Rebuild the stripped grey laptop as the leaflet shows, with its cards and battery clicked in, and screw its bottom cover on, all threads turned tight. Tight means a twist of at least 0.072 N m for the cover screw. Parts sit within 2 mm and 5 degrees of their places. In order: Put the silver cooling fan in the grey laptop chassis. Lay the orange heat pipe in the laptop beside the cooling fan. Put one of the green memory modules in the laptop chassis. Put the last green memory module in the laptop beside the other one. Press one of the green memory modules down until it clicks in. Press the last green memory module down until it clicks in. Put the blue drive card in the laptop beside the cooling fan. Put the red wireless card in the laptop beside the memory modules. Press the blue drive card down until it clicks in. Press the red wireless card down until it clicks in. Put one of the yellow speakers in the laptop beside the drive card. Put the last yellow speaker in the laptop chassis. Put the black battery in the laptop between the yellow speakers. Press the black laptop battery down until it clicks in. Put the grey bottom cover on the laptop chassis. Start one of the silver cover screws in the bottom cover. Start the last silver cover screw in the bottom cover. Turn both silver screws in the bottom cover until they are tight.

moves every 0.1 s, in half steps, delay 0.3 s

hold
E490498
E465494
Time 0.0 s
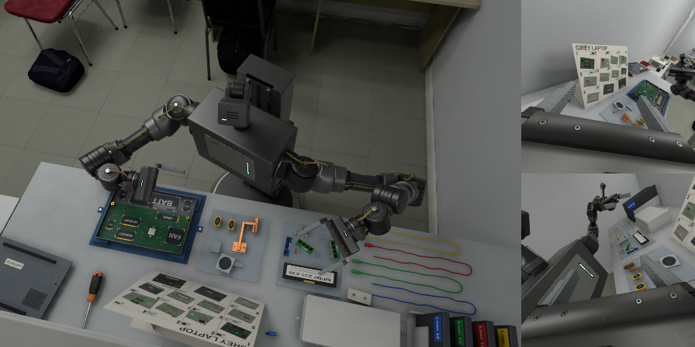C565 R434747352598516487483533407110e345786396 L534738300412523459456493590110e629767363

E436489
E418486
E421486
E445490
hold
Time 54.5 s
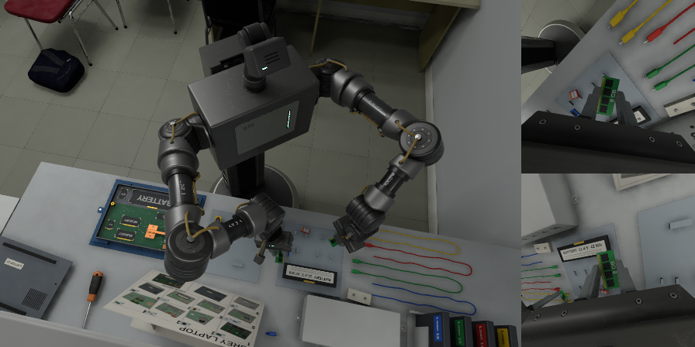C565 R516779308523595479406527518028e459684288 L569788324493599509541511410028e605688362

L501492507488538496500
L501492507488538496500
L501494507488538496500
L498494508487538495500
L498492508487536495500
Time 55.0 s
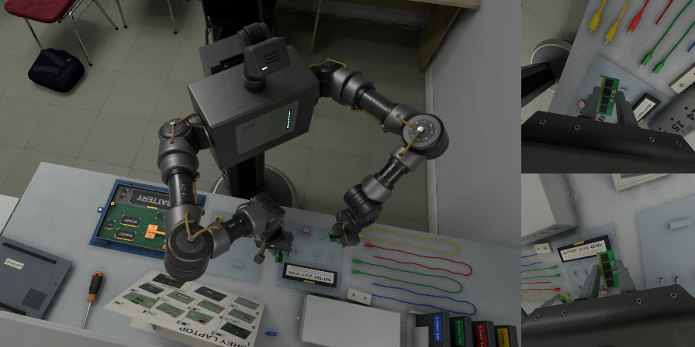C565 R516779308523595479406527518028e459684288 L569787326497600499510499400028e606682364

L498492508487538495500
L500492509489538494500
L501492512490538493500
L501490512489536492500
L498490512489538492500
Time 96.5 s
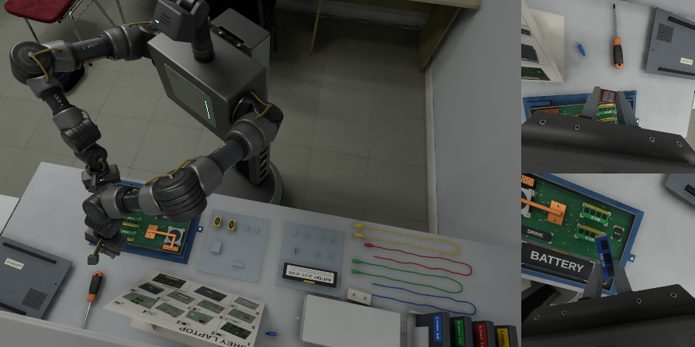C565 R365779359496596472408486463020e336678420 L377768306471593480411482542028e454675319

R556510486505460496500 L498492501488538492500e501496502
R556512486505460493500 L498492501488538492500e505504496
R555514487503460492500 L502494499488538492500e505504496
R553516488503462492500 L502494499488538492500
R553516488503462492500 L500494500488538492500
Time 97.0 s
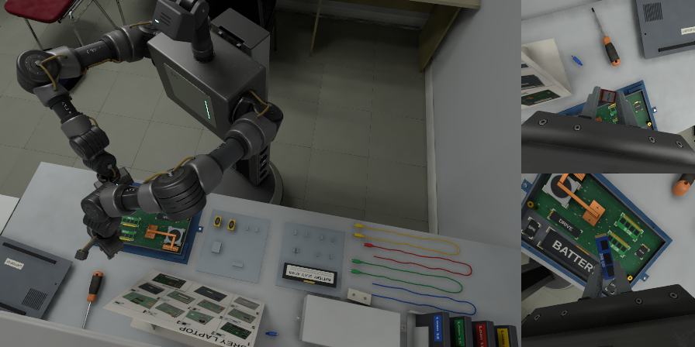C565 R379781355508597477426491434020e342680413 L377766306471594480429493570028e453674320

R553518488503462492500 L500492503489538491500e500494503
R550520488503462492500 L501494502489538491500e505502496
R550526488503464492500 L500494500488538492500
R550532488501466492500 L499494498488538492500
R546536489501468492500 L500494500488538492500
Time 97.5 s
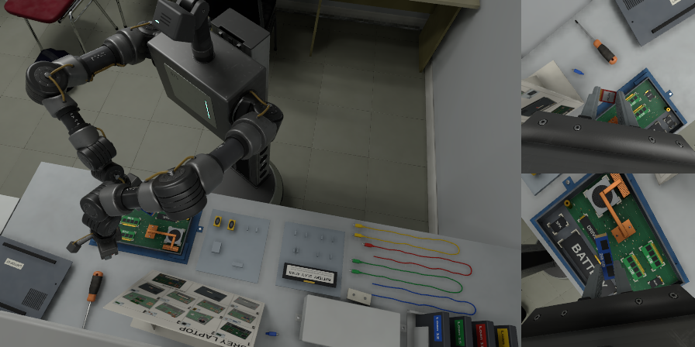C565 R392785352521597485451497413020e347684407 L377764306471594480456506589028e454673320

R539538493499474493500 L498492501488538492500
R532538494499480496500 L501492502488538492500e503502497
R522534494497488497500 L500494500489536491500e502506496
R513530497499492498500 L502496499491530492500
R504522499 L500496500493524495500
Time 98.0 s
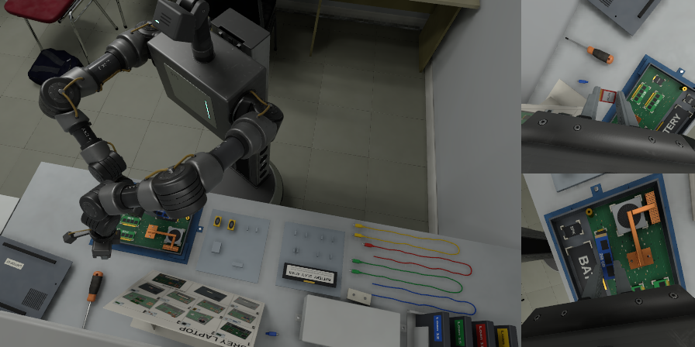C565 R403794349530595493476501403020e354692400 L377763306471593479488518598028e454672321

R501518502 L498496501495516497500
L498496501497508497500
L500498500
hold
hold
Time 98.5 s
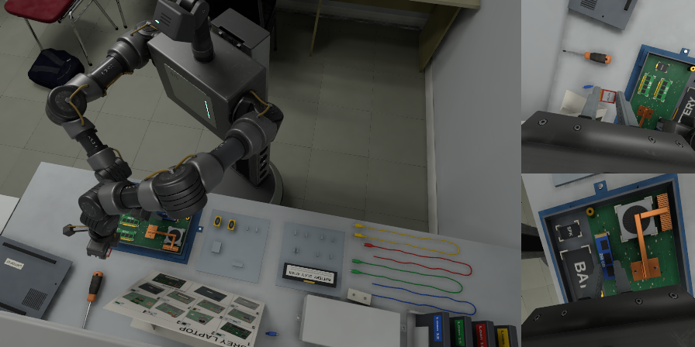C565 R406800349531595494481500402020e356698397 L377762306471594480510524597028e454672320

hold
R500500500
R502504499
R502508499
R502508499
R502508499
R500506500e496510501
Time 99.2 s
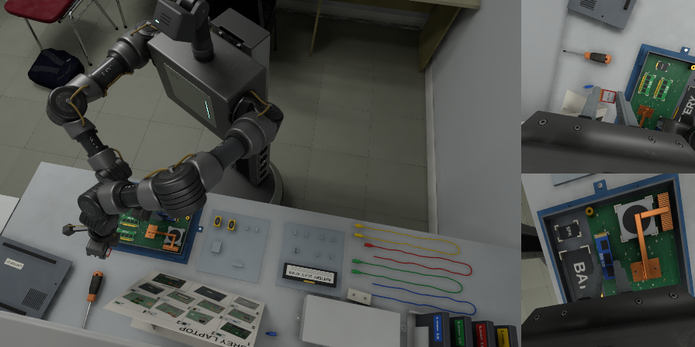C565 R406801349531595494481500402020e356698397 L377762305472594480511524596028e454672321

R500506500e491516502
R500506500
R500506500
hold
hold
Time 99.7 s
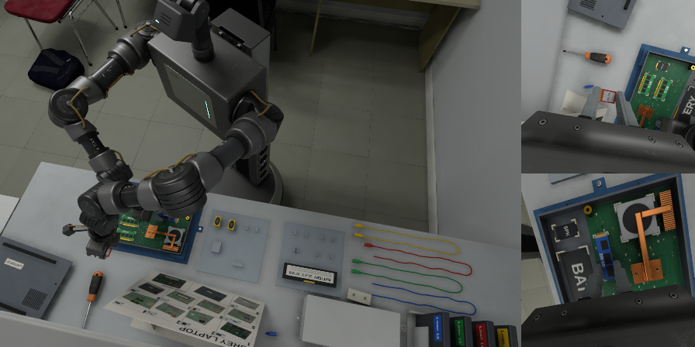C565 R406803348531595494481500402020e356701397 L377762305472594480511524596028e454672321

hold
R500500500500500500500
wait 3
R500500500500500500510
R500500500500500500507
hold
hold
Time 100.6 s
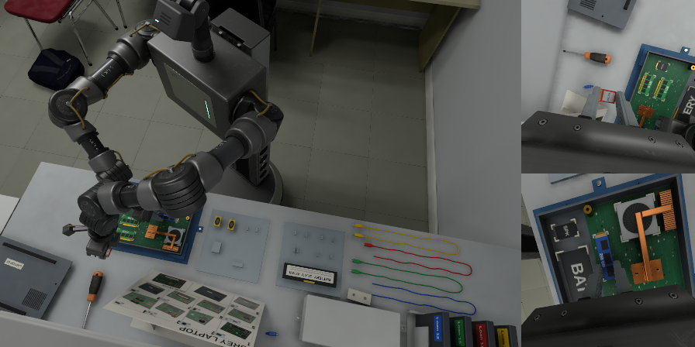C565 R406803348532595494481500402020e356701397 L377762305472594480511524596028e454672321

R500498500
R501492502
R506488500501500502500
R513490499
R519496497500500500500
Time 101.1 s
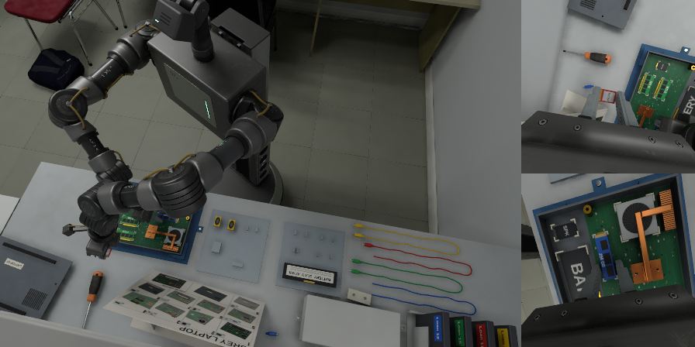C565 R406803348532595494481500402027e356701397 L377762305472594480511524596028e454671321

R523500496
R523500496
R520500496
R516500497
hold
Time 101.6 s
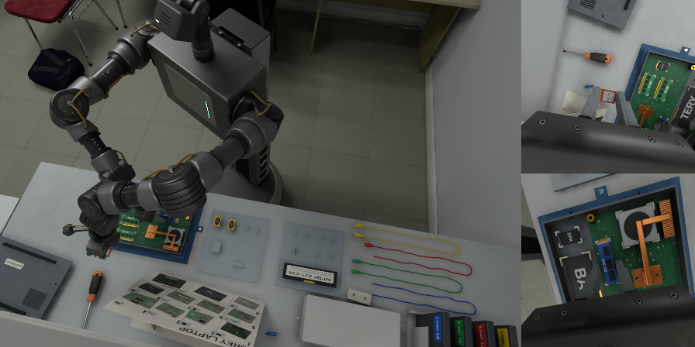C565 R409801348531595494481500402027e358701396 L377762305472594480510524596028e454671321

hold
R500498500499500498479
hold
hold
hold
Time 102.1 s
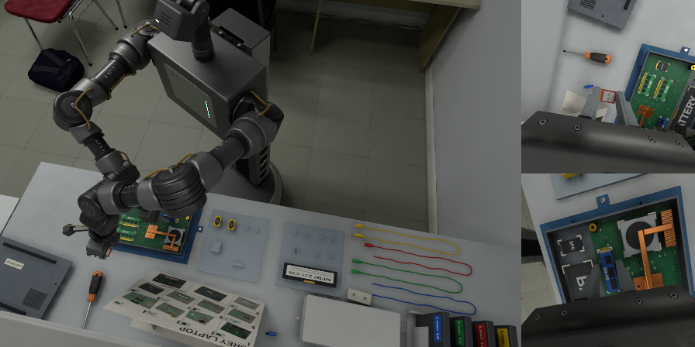C565 R413801347531595494481500402027e360701395 L377762305472594480511524596028e454671321

hold
R500504500
R498508501
R500510500
R500510500
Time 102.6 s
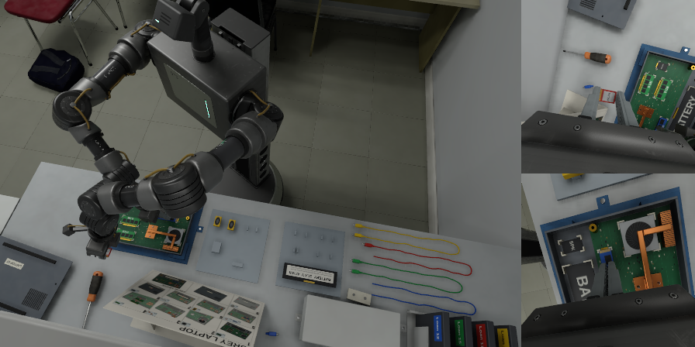C565 R413801347532595494481500402003e359701395 L377762305472594480511524596028e454672321

R500512500
R500518500
R500522500
R500526500
R500530500
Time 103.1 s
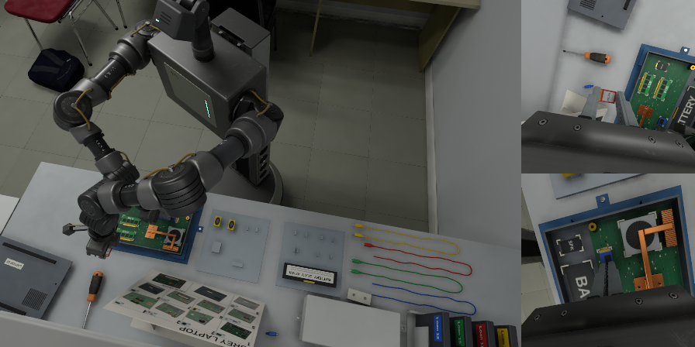C565 R413802347532595493481499402003e359702395 L377762306472594479511524596028e454671321

R500532500
R500534500
R500536500
hold
hold
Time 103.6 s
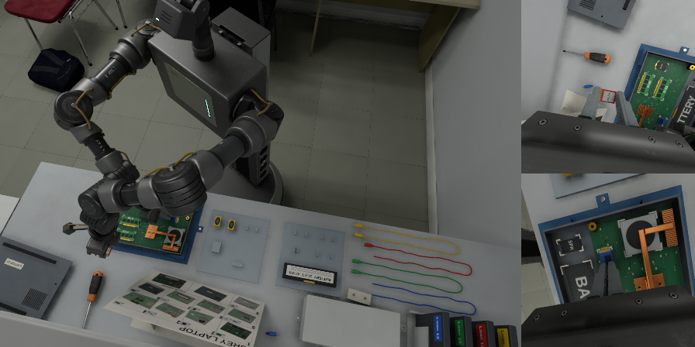C565 R413802347532594493481499402003e359702395 L378762306472594479511524596028e454672321

R500520500
R500504500
R497484503501502502500
R492460507500506503500 L498500501
R482438516500514506500 L493508517501502502500
R471430525499522508500 L483522533504502502500
R457442532498528513500 L472542550510504502500
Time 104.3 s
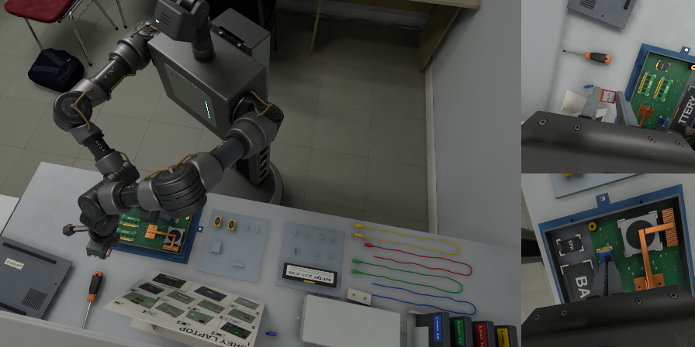C565 R412802347532595494481500402003e359701395 L377762305472594480511524597028e454672321

R446458536496532514500 L461556562513504502500
R443472538495536512500 L454568575515506503500
R442478543495538512500 L450572583517506501500
R440482547495538512500e472466532 L453570583515506503500
R438486548496536514500 L458568576515504503500
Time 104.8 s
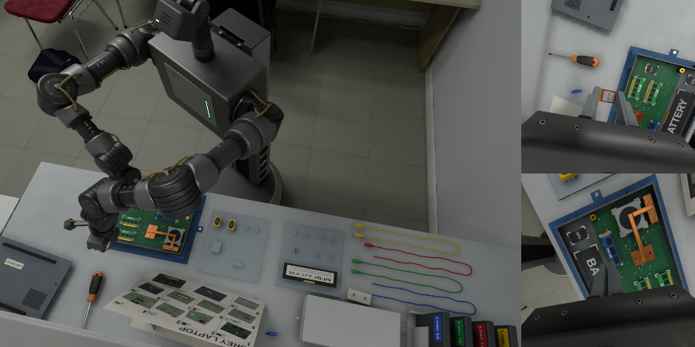C565 R404788353522597487463496407003e352689402 L373769314470594485512519597028e449677321

R435488551493536514500 L463564567513504502500
R432494553495534512500 L466560553513504502500
R429498556494532511500 L472554541510504502500
R428502557494528508500 L479548531508502501500
R434504552494522508500 L487540522506502500500
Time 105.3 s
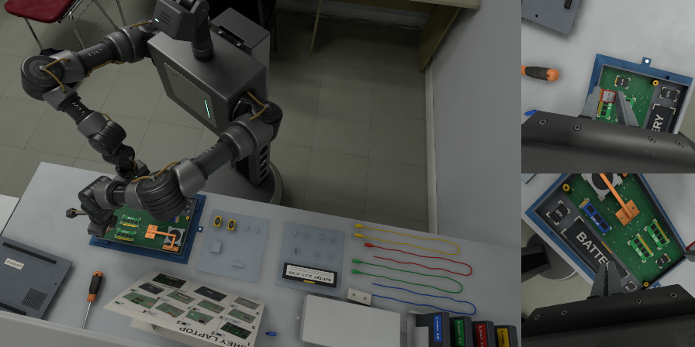C565 R389783365506597477436486424003e344681410 L361786333469595499517506598028e438691325

R444506546495518507500e471498533 L492532512
R456506538497514505500e478496527 L497524505
R465504530495512504500e481498524 L501518502501500502500
R471504522497510503500e483502520 L500510500
R482504516498506501500e492500512 L500504500
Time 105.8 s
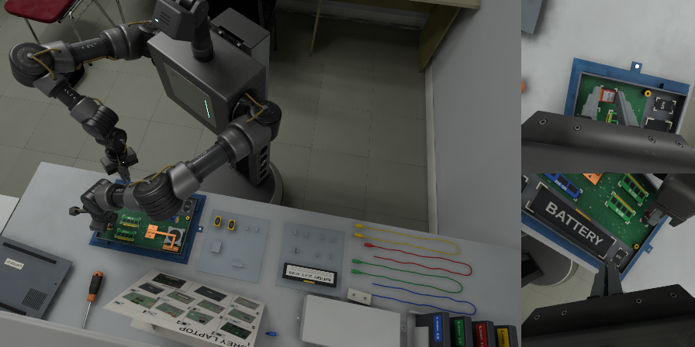C565 R373784378493596472422477441003e335679420 L356797340468595506519500598028e433701328

R491502508e497500505
hold
hold
R500500500 L502500499
R500500500500502500500
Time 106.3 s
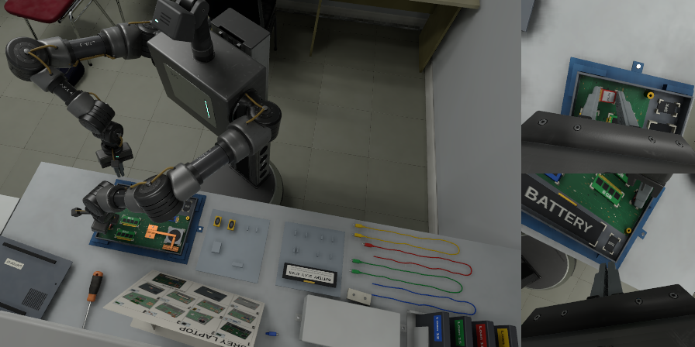C565 R366785383489595471419475448003e331679424 L356800341468594506519500598028e433704328

hold
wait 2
L500502500
L501506502
L500510503500500497500
L500510503
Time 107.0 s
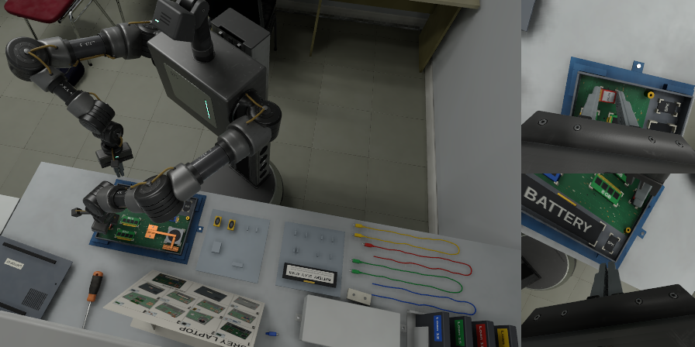C565 R366784383489595471418474448003e331679424 L356800341468594506519500598028e433703328

L501510502
L501508502
L500506500
hold
hold
